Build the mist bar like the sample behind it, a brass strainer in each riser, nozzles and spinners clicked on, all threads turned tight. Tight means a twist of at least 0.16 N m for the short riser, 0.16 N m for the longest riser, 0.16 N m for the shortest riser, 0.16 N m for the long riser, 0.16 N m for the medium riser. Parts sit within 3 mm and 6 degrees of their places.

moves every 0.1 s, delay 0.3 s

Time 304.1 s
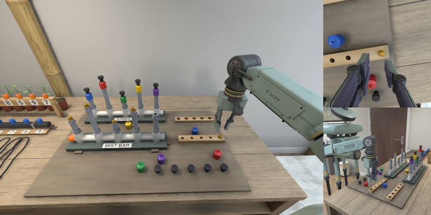C536 R564601354499600499599501485026e584560269 E500535

hold
R500501500
hold
hold
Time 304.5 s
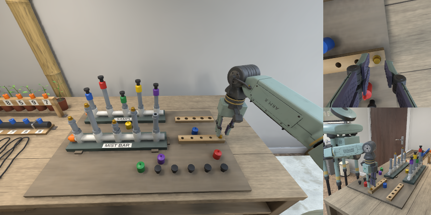C536 R565608354500600500599500485026e585563268 E500535

R499506500
R500511500
R500513501
R500510501
R500506500
hold
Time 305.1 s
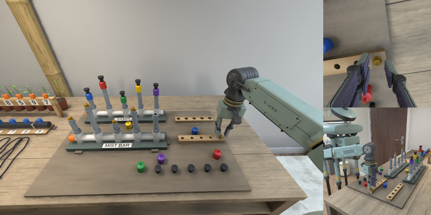C536 R565610354500600500599500485026e586565267 E500535

hold
R499500500500500500482
hold
R500500500
